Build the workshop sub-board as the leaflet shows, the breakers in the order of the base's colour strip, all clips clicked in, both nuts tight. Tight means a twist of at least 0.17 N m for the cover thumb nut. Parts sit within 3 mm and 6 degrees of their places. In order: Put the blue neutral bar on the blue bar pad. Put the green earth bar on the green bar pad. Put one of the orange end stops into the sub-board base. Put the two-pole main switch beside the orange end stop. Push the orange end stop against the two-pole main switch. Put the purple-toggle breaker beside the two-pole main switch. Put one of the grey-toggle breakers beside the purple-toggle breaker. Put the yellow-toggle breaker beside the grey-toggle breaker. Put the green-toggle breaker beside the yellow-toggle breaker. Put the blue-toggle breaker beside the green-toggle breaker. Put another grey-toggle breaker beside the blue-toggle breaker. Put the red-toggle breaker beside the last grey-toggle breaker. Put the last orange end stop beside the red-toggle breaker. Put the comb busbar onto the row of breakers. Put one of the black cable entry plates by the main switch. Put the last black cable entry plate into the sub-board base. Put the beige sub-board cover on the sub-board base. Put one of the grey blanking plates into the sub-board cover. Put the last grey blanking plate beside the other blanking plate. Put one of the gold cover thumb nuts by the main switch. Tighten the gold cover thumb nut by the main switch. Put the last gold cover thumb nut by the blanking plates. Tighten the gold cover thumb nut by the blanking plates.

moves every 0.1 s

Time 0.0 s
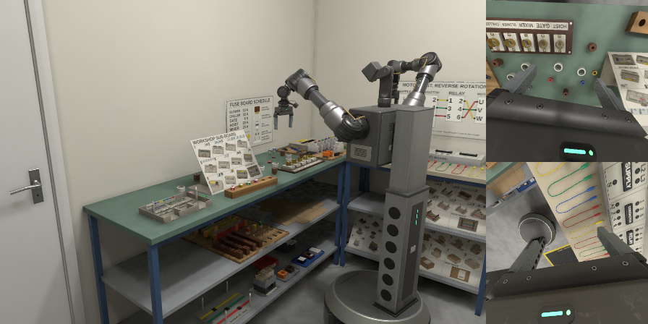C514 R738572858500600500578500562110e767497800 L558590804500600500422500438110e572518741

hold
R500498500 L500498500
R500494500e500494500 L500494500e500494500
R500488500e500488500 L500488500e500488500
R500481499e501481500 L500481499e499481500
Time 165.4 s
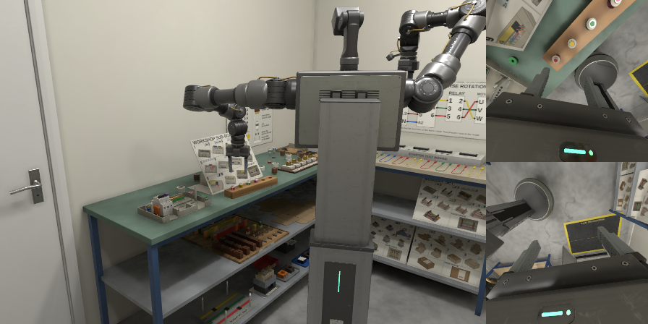C514 R678526666500600500562500578110e715454614 L493624687500600500598500480065e449531655

B546499480
L501500501 B552499479
B556499478
B562499474
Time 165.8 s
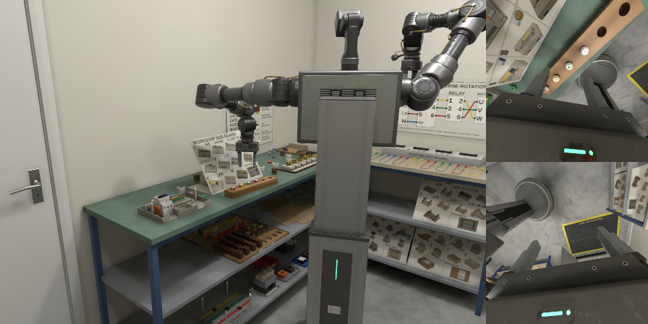C514 R689526681500600500567500574110e722454627 L505624713500600500597500474065e459531684

B565498473
R502501501 B568498472
B571498471
B573498471
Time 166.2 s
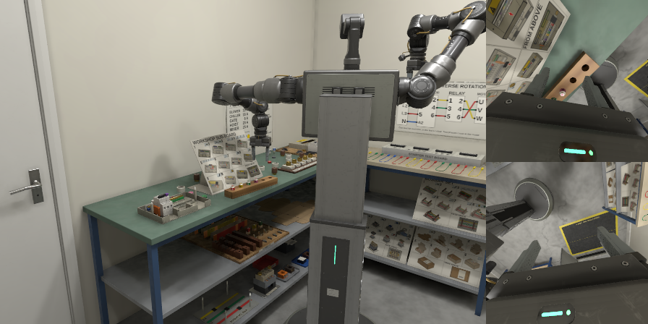C514 R704526700500600500573500568110e733454643 L524624747500600500594500466065e475531721

B576498469
B576498468
B577498468
B575498469
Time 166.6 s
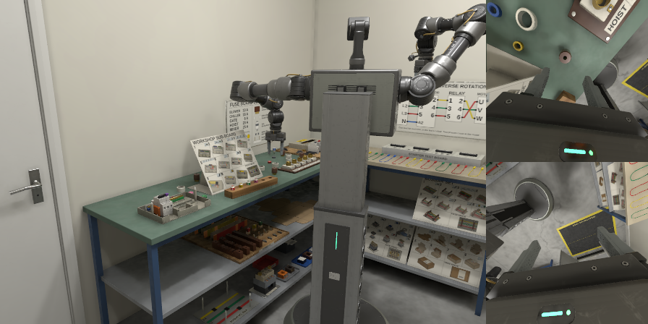C514 R723526720500600500579500562110e746454660 L548624783500600500591500458065e497531761

B576498469
B575498469
B571498470
B568498472
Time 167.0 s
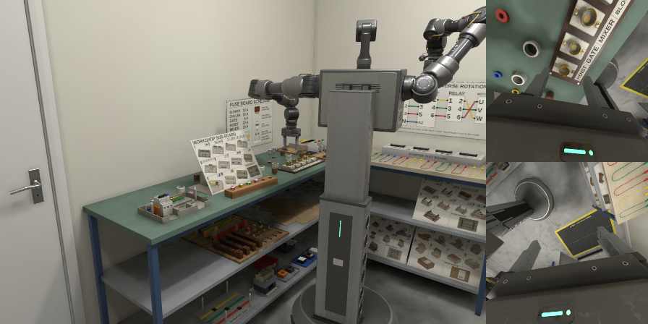C514 R743526737500600500584500554110e761454676 L575624816500600500586500450065e522531799

B564498474
B561498475
B556498477
B550499481
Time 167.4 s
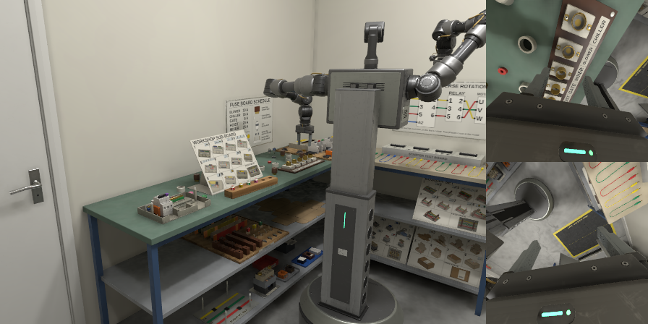C514 R761526750500600500588500548110e774454688 L599624841500600500582500443065e545531828

B544499484
L498499498 B539499485
R497498498 B533499486
R498499498 B526499490
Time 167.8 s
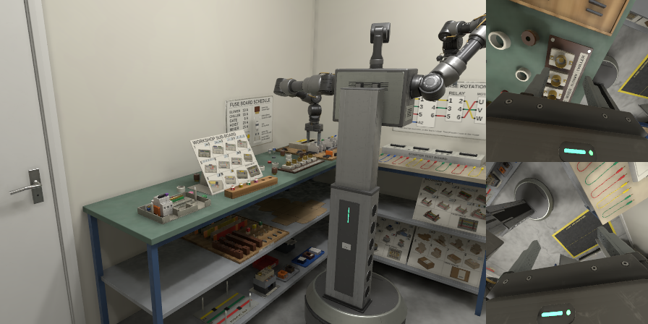C514 R774526758500600500590501544110e783454695 L615624857500600500580500439065e561531846

B519499493
B512499496
hold
hold
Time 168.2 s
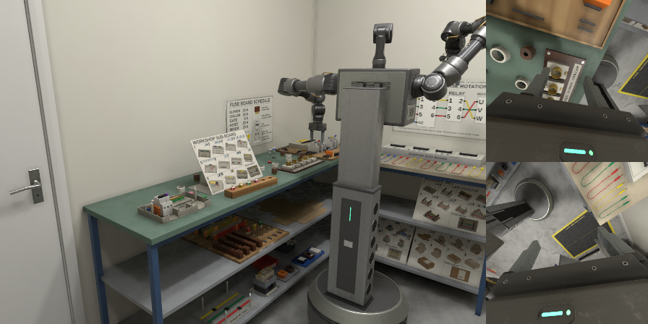C514 R778526761500600500591501543110e787454698 L621624862500600500579500439065e566531852

hold
hold
hold
hold
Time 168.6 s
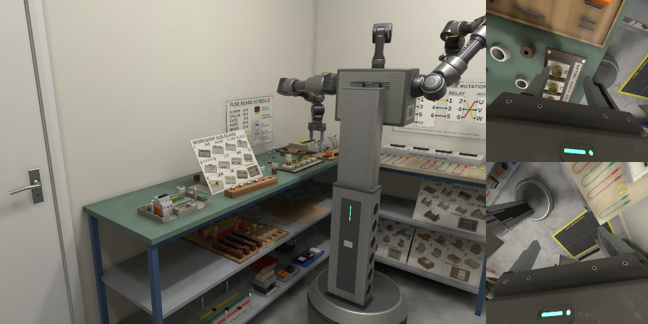C514 R777526760500600500591500542110e787454698 L620624861500600500579500439065e566531851

hold
hold
hold
L499500508 B500500500
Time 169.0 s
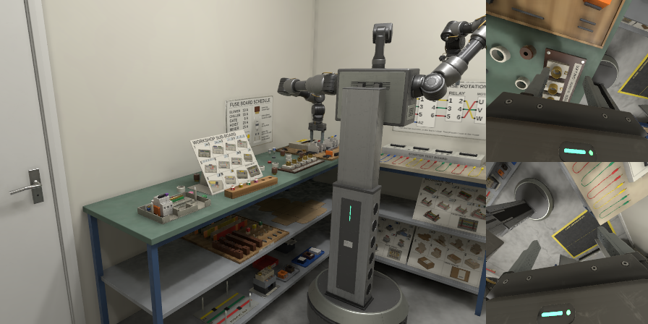C514 R777526760500600500591500542110e787454698 L621624861500600500579500438065e566531852

L499500520
L499500537
L499500549500501500500
L498500556
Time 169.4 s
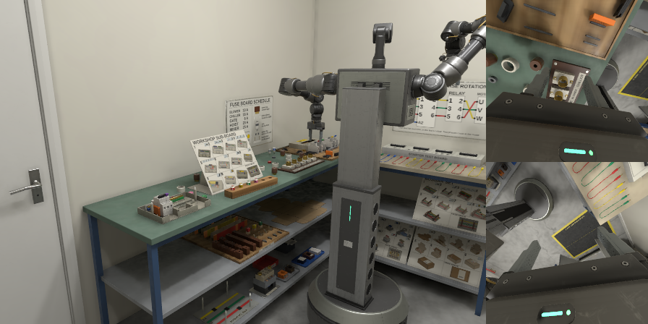C514 R777526760500600500591500542110e787454698 L620624874500600500579500438065e569531853

L498500557
L498499558
L498499557501501500500
L498500554
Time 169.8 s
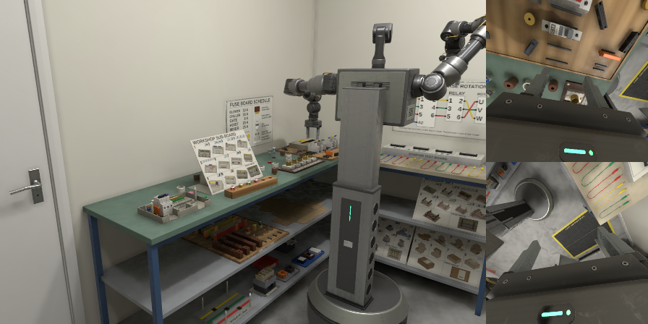C514 R777526760500600500591500542110e787454698 L619624894500600499578499438065e578533859

L498500548
L498500536
L499500523
L499500511
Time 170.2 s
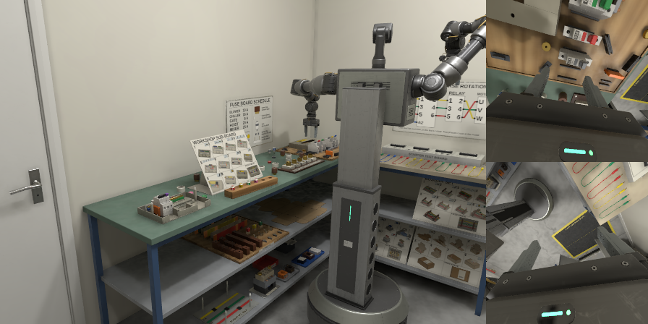C514 R777526761500600500591500542110e787454698 L619624911500600500578500437065e589534863

hold
hold
hold
hold
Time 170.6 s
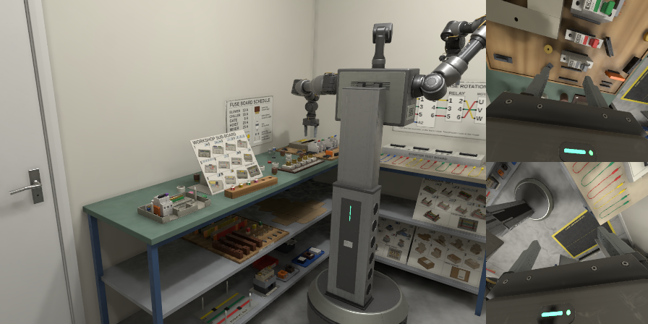C514 R777526760500600500591500542110e787454698 L619624912500600500578500437065e590534864

L505504499
L510508498500501500500
L515513497
L516516497500502500500
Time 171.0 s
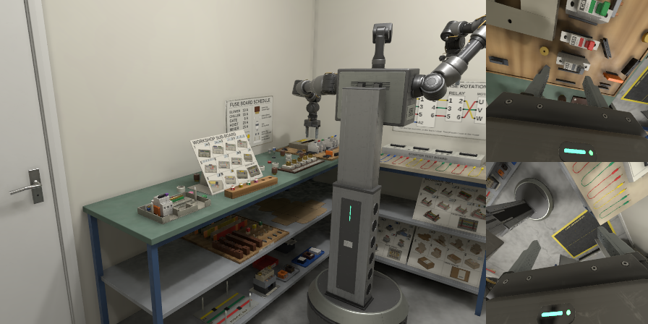C514 R777526760500600500591500542110e787454698 L622627912500600500577500436065e592535864

L513515498
L506511499
L501506500
hold
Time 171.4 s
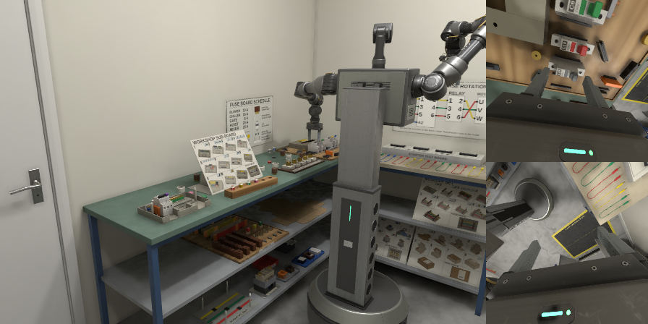C514 R777526760500600500591500542110e787454698 L625632911500600500576500435065e595538865

hold
hold
hold
L500505500
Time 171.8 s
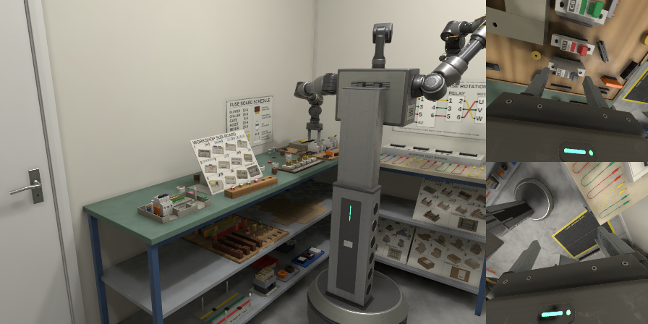C514 R777526760500600500591500542110e787454698 L625632911500600500576500435065e595538865

L500510500
L499515499
L499516500
L500515500
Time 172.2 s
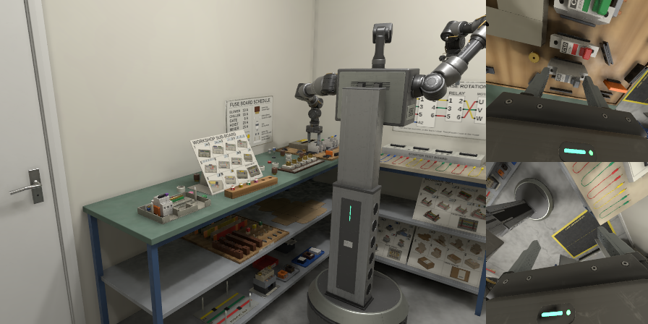C514 R777526760500600500591500542110e787454698 L625638911500600500576500435065e596541865

L501511499
L501505500
L500501500
hold
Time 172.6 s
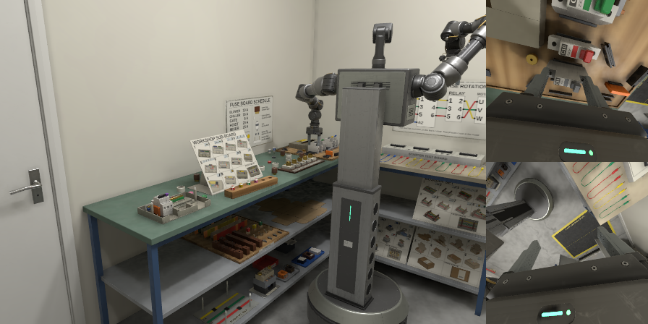C514 R777526760500600500591500542110e787454698 L625640911500600500576500435065e598542865

L499500499500500500460
L500500500500500500460
L500500500500500500460
L500500500500500500460
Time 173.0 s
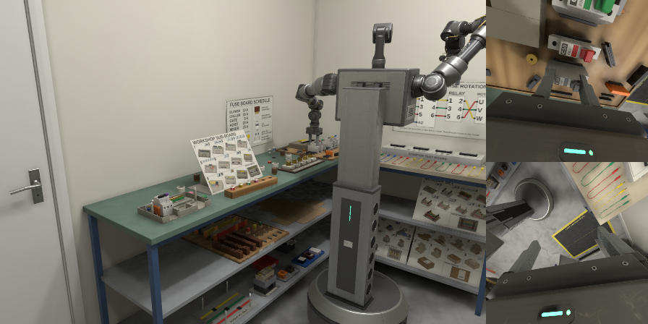C514 R777526760500600500591500542110e787454698 L625640911500600500576500435044e598542865

L500500500500500500490
L500500500500500500490
L500500500500500500490
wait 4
L501492500
L501482500500499500500e495486501
L501466500
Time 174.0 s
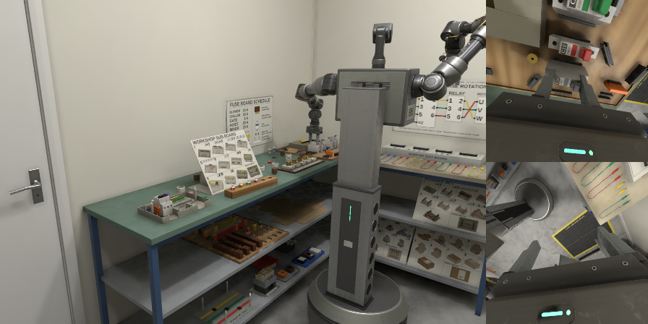C514 R777526761500600500591500542110e787454698 L625637911500600500577500436044e597540865

L500454500
L500444499
L502444495500502500500e488465500
Re501500500 L507457480500506500500e485465496
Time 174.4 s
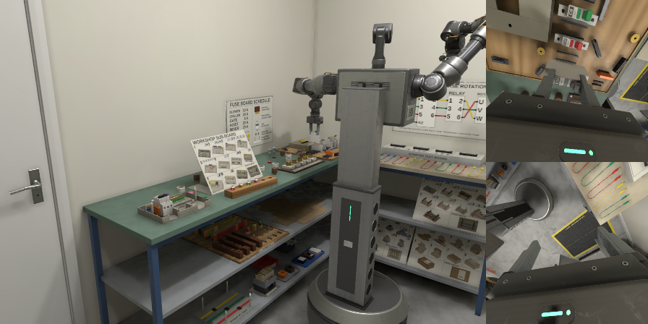C514 R777526760500600500591500542110e787454698 L625617911500600501577500436044e591529864

L513472463499511500500e482468493
L516488449499515500500e480480492
L518496444499517500500
L518500443499517500500
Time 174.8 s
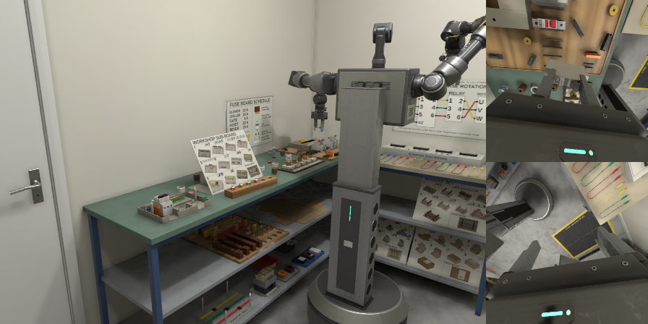C514 R777526760500600500591500542110e787454698 L630610896500600501566500425044e584520862

L519500444499517500500
L519500444500517500500
L519500444500517500500
L518500448499516500500
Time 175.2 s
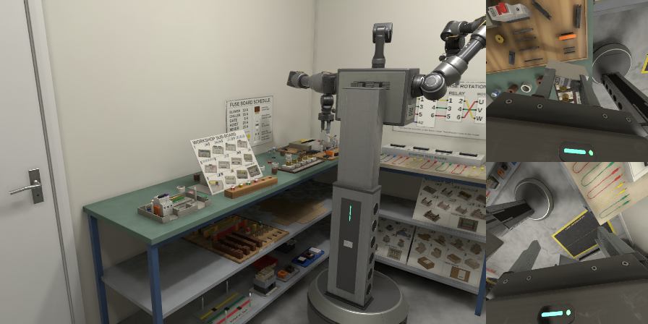C514 R777526761500600500591500542110e787454698 L638610872500600501544501410044e583521861

L516500454499514500500e514499505
L512501466499510500500e513499505
L508500478499506500500e508499504
L504500490499503499500e504498501
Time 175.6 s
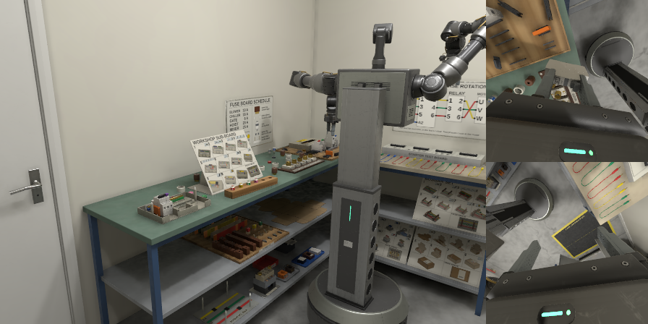C514 R777526760500600500591500542110e787455698 L643610858500600500531500405044e587520863

Le500499500
hold
hold
hold
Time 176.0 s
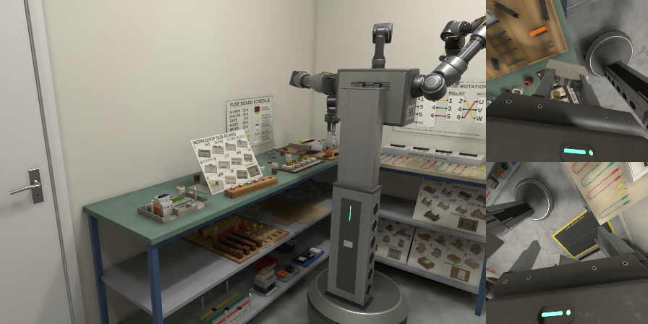C514 R777526760500600500591500542110e787455698 L643610857501600500530500405044e587520863

B498500501
B494500503
B487500507
B479500510
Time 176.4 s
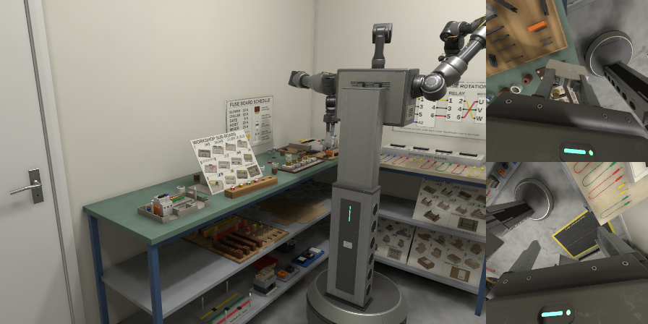C514 R775527760499600499590501544110e785455697 L640611854500600499531499405044e584520860

B470500514
B463500517
B457499520
B452499524
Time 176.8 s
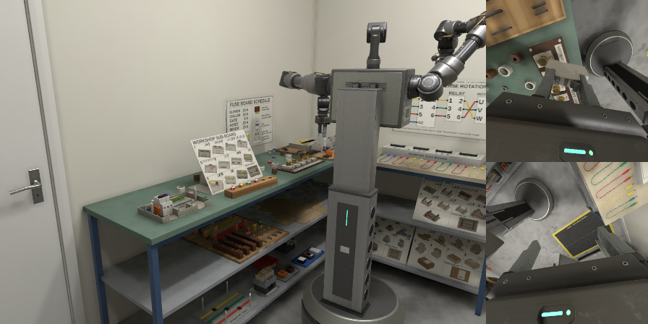C514 R763526753500600500588500548110e778455692 L622610840500600500536500407044e569520845

R500500500 L499499499 B446499526
B440499528
B436498531
B432498534
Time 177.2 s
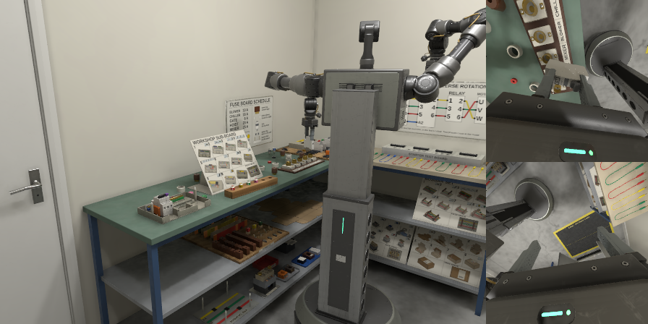C514 R745526742500600499583501556110e765455682 L597611816500600500544499410044e544520818

B430498534
B427498535
B424497537
B423497537
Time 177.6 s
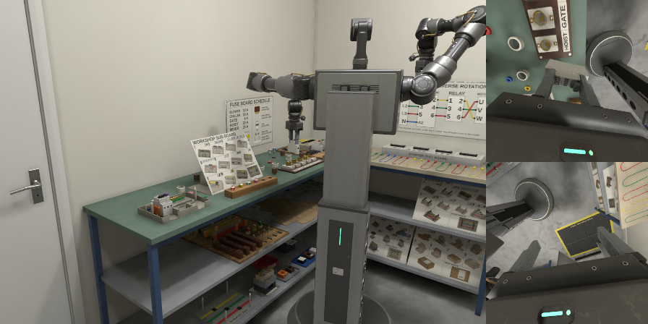C514 R724526726500600499577501564110e750455669 L569611784500600500553499415044e517520781

B424497536
B425497535
B427497535
B428498534
